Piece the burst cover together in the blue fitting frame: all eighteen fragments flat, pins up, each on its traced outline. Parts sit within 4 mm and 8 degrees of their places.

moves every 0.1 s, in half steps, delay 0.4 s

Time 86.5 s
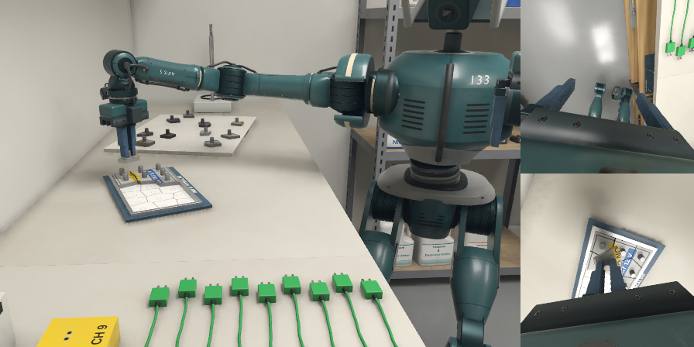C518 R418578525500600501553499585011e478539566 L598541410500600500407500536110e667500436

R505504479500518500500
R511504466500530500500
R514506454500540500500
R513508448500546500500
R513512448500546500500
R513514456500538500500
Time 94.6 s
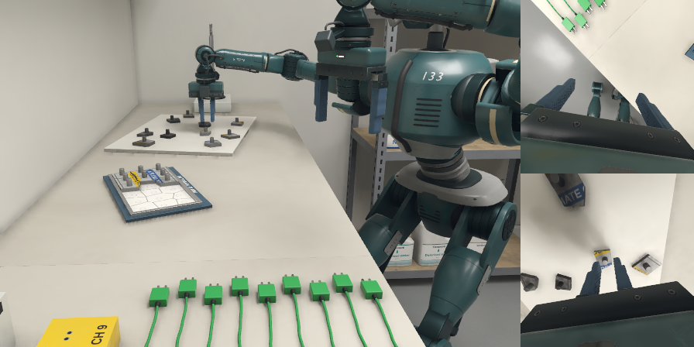C518 R453581641501600500600499496024e527536652 L536541447500600500438500579110e608500434

R498524500
R500528500
R500522500
R500514500
hold
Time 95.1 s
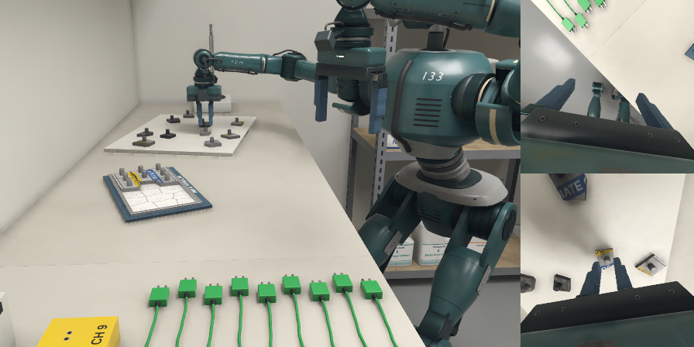C518 R452585640501600500600499497024e525537651 L536541447500600500438500579110e608500434

R500502500
hold
R500500500500500500476
hold
hold
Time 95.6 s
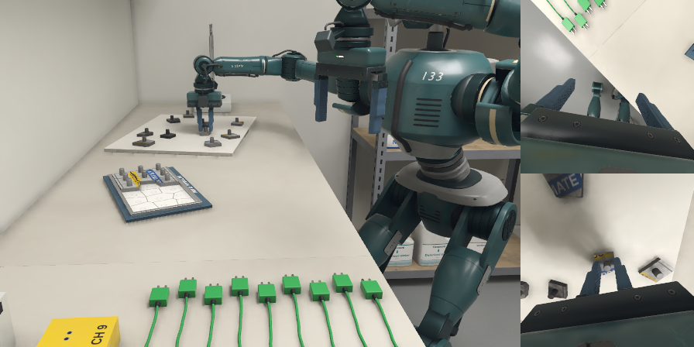C518 R452589640501600500600499497024e526537652 L536541447500600500438500579110e608500434

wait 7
R499500498
hold
hold
hold
R500488500
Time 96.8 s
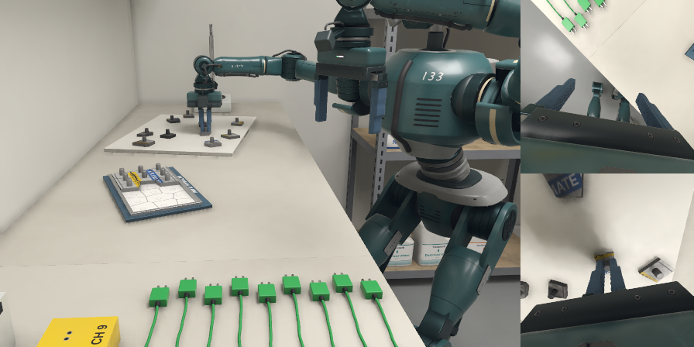C518 R452589640501600500600499497011e526537652 L535541447500600500438500579110e608500434

R500476500
R500466500
R501464496
R499470481500492500500
R493478463500484500500
